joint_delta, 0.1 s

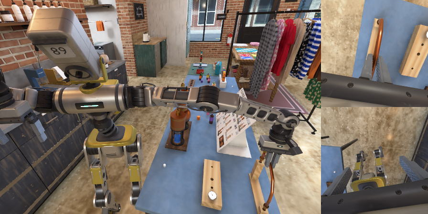R joints 133 41 -95 114 -50 99 -106, 315 -134 436, 0 0 -100, 0 -100 0, 110. L joints 112 57 125 36 46 74 -101, 286 743 196, 15 -5 -99, -31 -95 0, 10. Torso joints 453. Base. Camera 698 291 751, -86 2 -51, 4 100 -4

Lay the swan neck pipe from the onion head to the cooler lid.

R500502500501499500499500 L572449445577495493497490 B500500500
